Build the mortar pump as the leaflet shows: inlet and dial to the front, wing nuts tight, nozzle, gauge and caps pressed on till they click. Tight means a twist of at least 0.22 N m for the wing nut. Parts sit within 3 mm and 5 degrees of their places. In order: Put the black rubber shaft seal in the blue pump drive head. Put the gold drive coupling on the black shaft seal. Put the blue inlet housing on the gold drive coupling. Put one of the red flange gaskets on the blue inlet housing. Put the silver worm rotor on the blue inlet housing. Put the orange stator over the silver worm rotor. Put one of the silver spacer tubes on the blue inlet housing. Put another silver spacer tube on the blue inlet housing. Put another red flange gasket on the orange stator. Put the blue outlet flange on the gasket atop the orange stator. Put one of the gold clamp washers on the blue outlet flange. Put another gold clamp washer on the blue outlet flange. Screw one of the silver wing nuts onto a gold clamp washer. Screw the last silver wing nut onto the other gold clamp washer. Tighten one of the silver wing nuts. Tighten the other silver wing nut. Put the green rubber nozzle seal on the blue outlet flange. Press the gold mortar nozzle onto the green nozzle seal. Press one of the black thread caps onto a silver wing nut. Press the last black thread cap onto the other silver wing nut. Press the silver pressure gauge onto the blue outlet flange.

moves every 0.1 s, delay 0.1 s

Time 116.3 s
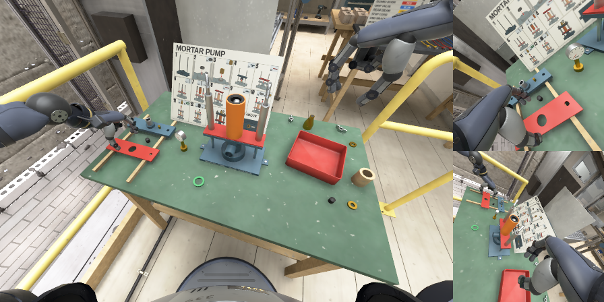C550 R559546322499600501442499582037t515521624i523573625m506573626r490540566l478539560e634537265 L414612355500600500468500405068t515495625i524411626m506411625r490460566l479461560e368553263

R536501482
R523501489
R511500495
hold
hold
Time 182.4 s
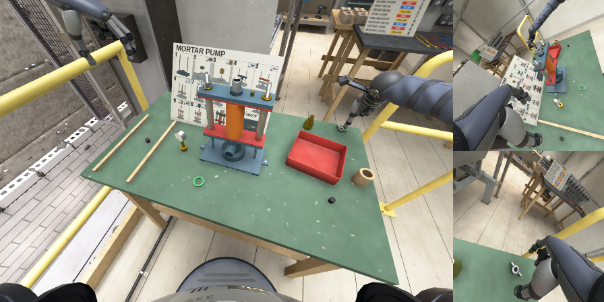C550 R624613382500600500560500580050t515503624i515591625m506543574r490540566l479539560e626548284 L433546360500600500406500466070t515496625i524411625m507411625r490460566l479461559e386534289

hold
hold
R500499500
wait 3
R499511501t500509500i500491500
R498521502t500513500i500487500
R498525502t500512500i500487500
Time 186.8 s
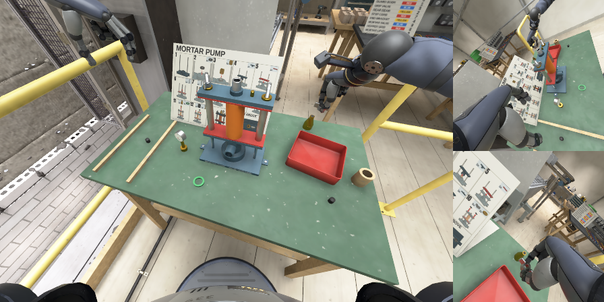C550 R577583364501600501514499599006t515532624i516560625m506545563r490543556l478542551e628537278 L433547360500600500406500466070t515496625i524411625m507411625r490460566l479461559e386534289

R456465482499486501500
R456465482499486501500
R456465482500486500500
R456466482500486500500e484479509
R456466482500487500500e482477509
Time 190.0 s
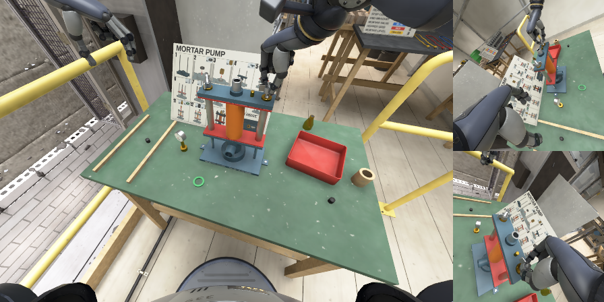C550 R528557344500600500463500593005t516533624i515561626m506545562r490543556l478542551e611520290 L433547360500600500406500466070t515496625i524411625m507411625r490460566l479461559e386534289

Re499499500
hold
hold
Rt501514496i502485495
R499498500t500505499i501495499
Rt500499500i500501500
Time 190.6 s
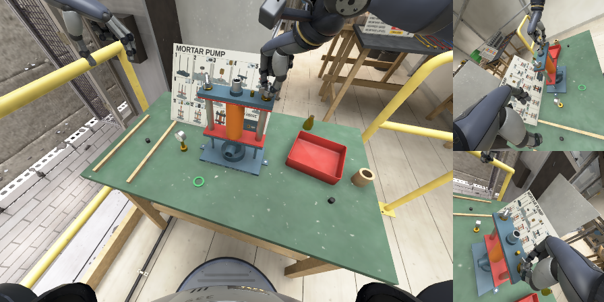C550 R528558345500600501463499593006t516532624i515561625m506545562r490543556l478542551e611520289 L433547360500600500406500466070t515496625i524411625m507411625r490460566l479461559e386534289

R500499499t500498500i500502500
R502500495500500499500t500498500i499503500
R505501491t500497500i499504500
R505501489t500489500i500512499m500499505r500498504l500498504
R507501490499500500500t500481500i501519498l500499503
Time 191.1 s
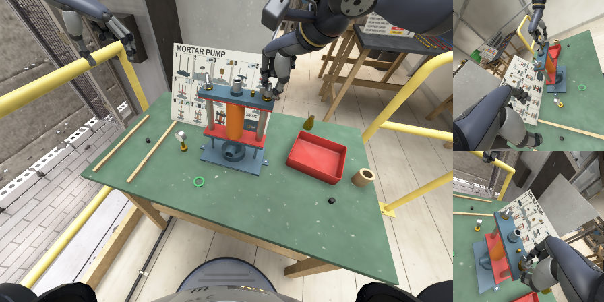C550 R529558342500600501463499593015t516528624i514571626m506545563r490543556l478542551e613520288 L433547360500600500406500466070t515496625i524411625m507411625r490460566l479461559e386534289

R513501492t500477500i502525497m500500506r500498507l501498505
R518500494i502521497m500500506r500500504l501499503
R518499492i500506500m500500506r500500504
R514499487i499496502r500500502l500500502
R506500482t499499500i499493502m500500502r500500502
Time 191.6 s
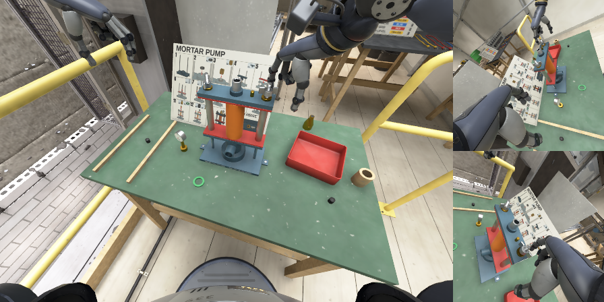C550 R536558337500600500463500593052t516503624i516597624m506544573r490541564l479539556e618523283 L433547360500600500406500466070t515496625i524411625m507411625r490460566l479461559e386534289

R499500481r500500502l500500502
R491500483
R485500487i500495501r500499501l501500502
R481500493i501495501e487488507
R479500501i502496501
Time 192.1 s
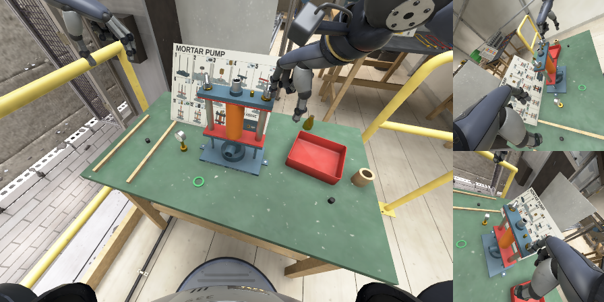C550 R533559329500600500463500593050t515503624i513591625m506544574r490540566l479539559e619522281 L433547360500600500406500466070t515496625i524411625m507411625r490460566l479461559e386534289

R482500510i502498500
R488500516i502500500
R496501519i501502500
R504501519i501504500
R511500516i500505499
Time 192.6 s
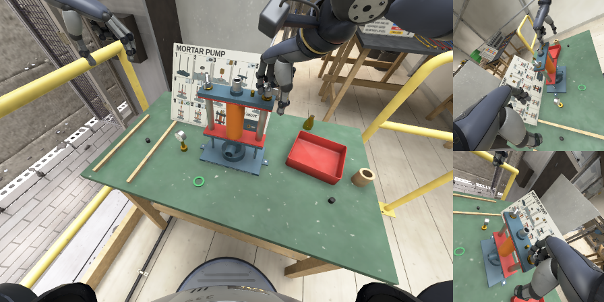C550 R527558336500600500463500593047t515503624i516586626m506544574r490540566l479539560e613519287 L433547360500600500406500466070t515496625i524411625m507411625r490460566l479461559e386534289

R517500511i499505499
R519500503i499505499
R519499495i498504500
R516499488
R510500483i498499500
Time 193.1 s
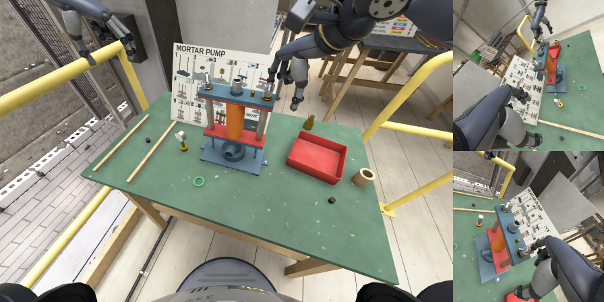C550 R536558338500600500463500593052t515503624i516595625m506544574r490540566l479539560e618523284 L433547360500600500406500466070t515496625i524411625m507411625r490460566l479461559e386534289

R501500481i499496500e505496490
R494500481i499494501
R487500485i500493501
R481499491i501493501
R479499499i502494501
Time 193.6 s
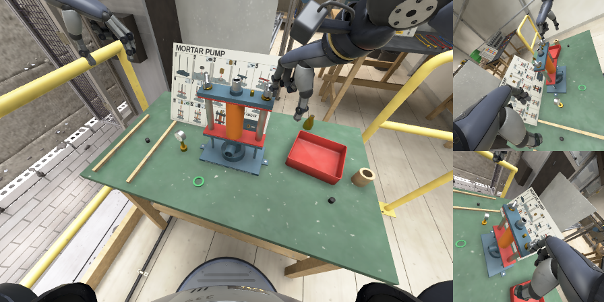C550 R534558330500600500463500593050t515503624i513592625m506544574r490540566l479539560e620521280 L433546360500600500406500466070t515496625i524411625m507411625r490460566l479461559e386534289

R480500507
R486501514i502500500
R494501519i502503500
R503500520
R509500517i501506499
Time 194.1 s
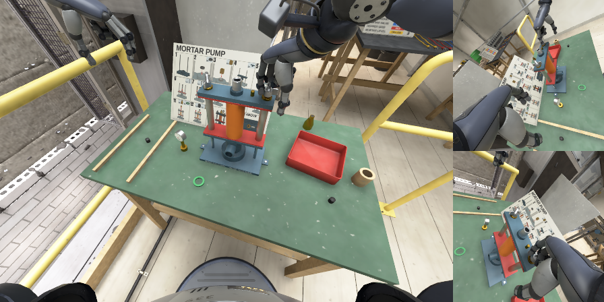C550 R527558336500600500463500593047t515503624i516585626m506544574r490540566l479539560e613519287 L433546360500600500406500466070t515496625i524411625m507411625r490460566l479461559e386534289

R515500512i499506499
R519500505i499506499
R520500497i498505500e514504487
R517500489
R511499484i498499500
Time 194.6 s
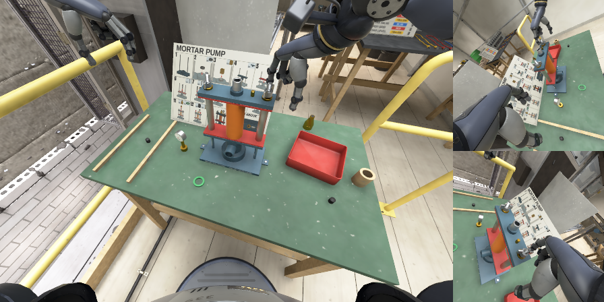C550 R536558338500600500463500593052t515503624i516595625m506544574r490540566l479539560e618522284 L433547360500600500406500466070t515496625i524411625m507411625r490460566l479461559e386534289

R504500481i498496500
R495500481i499495500
R488499484i500494501
R483499490i501493501
R479499496i503494501
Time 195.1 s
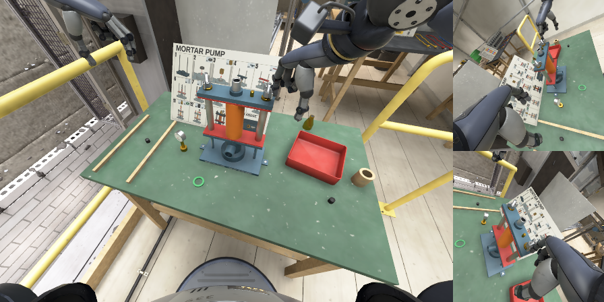C550 R534558330500600500463500593051t515503624i513593625m506544574r490540566l479539560e620522281 L433547360500600500406500466070t515496625i524411625m507411625r490460566l479461559e386534289

R480500505
R484501513i502500500e485493511
R492501518
R500500520i501504500
R508500518i501505500
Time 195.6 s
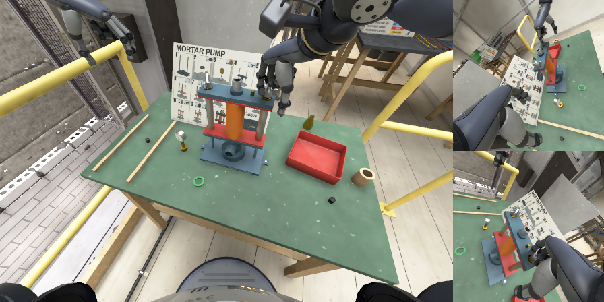C550 R527558335500600500463501593047t515503624i515585625m506544574r490540566l479539560e613518286 L433546360500600500406500466070t515496625i524411625m507411625r490460566l479461559e386534289

R514500514i500506500
R518500506i499506500
R520500499
R518500491
R513500485i498499500
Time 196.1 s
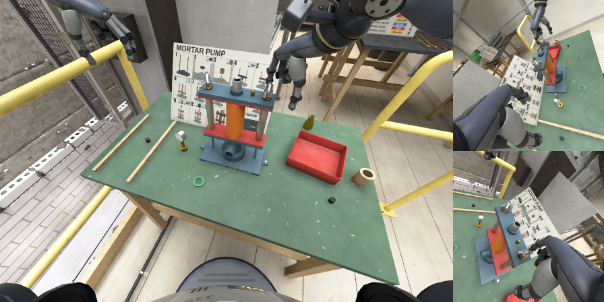C550 R535558339500600500463500593051t515503624i516594626m506544574r490540566l479539560e617522284 L433546360500600500406500466070t515496625i524411625m507411625r490460566l479461559e386534289

R505499481i498497500
R498499480i498495500e503495493
R490500483i500494500
R484500488i501494500
R480500496i502495500
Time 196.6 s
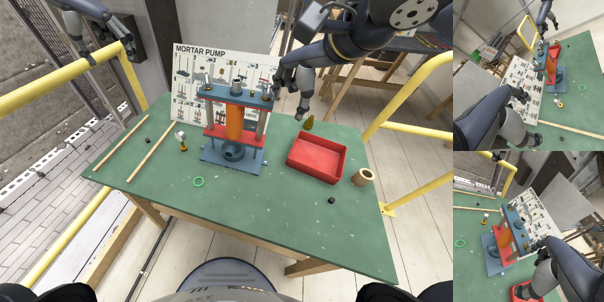C550 R535558330500600500463500593051t515503624i513594625m506544574r490540566l479539560e620522280 L433547360500600500406500466070t515496625i524411625m507411625r490460566l479461559e386534289

R479500504i502497501
R484500511
R490500517
R498500519i501503500
R506501519i501505500
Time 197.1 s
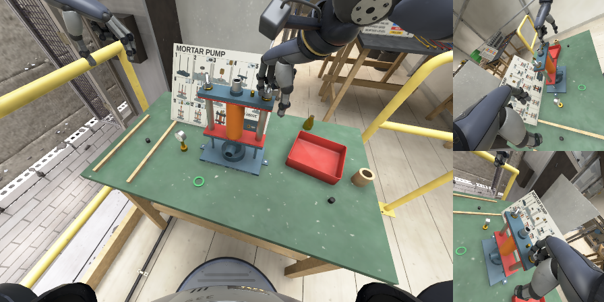C550 R527558334500600500463500593047t515503624i515585626m506544574r490540566l479539560e613519287 L433547360500600500406500466070t515496625i524411625m507411625r490460566l479461559e386534289

R513500515i500506499e506504496
R518500509i499506499
R520499501i498506499
R519500493
R514500486
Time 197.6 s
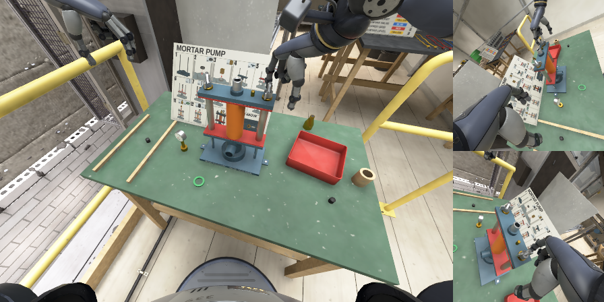C550 R535558339500600500462500593051t515503624i516594625m506544574r490540566l479539560e617522285 L433547360500600500406500466070t515496625i524411625m507411625r490460566l479461559e386534289

R508500482i499498500
R499499481i499496500
R493499483i499494501
R493500489i500492501
Ri502491502
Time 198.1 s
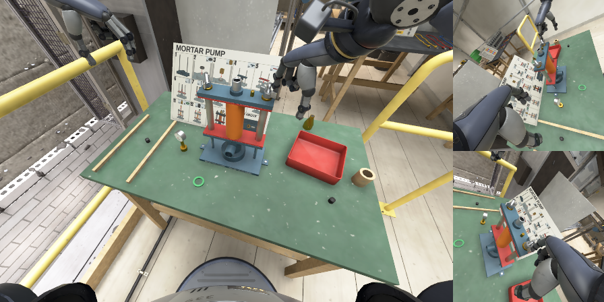C550 R536558331500600500463500593053t515503624i512597624m506544574r490540566l479539560e620523280 L433547360500600500406500466070t515496625i524411625m507411625r490460566l479461559e386534289

Ri503489502
R498499497i504489502
Ri504489502
Ri504490501
Ri504491501
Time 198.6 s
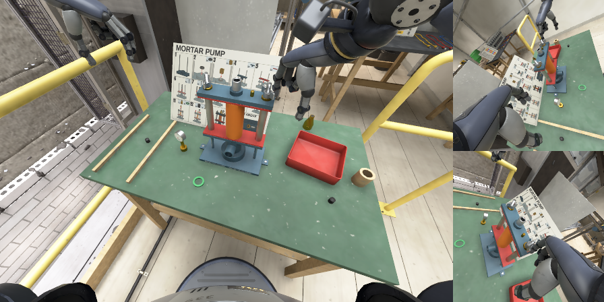C550 R536558330500600500464500593050t515503624i513591625m506544574r490540566l479539560e620522280 L433547360500600500406500466070t515496625i524411625m507411625r490460566l479461559e386534289

hold
hold
hold
R506499501i503495501
R514498506500498500500i503496501
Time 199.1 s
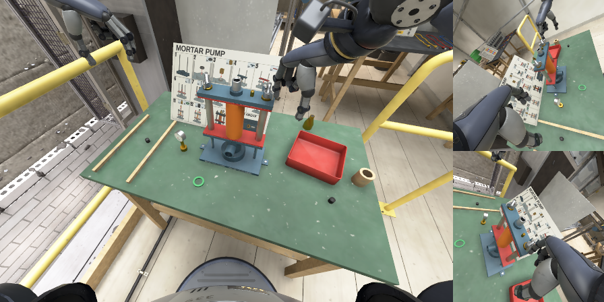C550 R536558330500600500463500593048t515503624i515588626m506544574r490540566l479539560e620522280 L433547360500600500406500466070t515496625i524411625m507411625r490460566l479461559e386534289

R515498519500492500500i501500500e508509496
R510499531500485500500i498505499e502509504
R495501534500482500500i497506499e492506516
R479501528500482500500e483501523
R468500513500482500500
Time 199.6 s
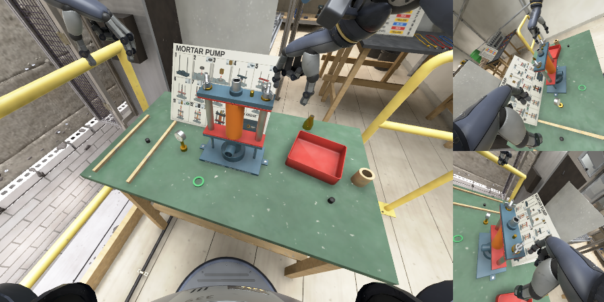C550 R540558342500600500446500584049t515503624i516589626m506544574r490540566l479539560e621526282 L433547360500600500406500466070t515496625i524411625m507411625r490460566l479461559e386534289

R466499499501481500500
R479499495501478501500
R494500498500475501500
R502500500500474501500
R501500500500475500500e496509508
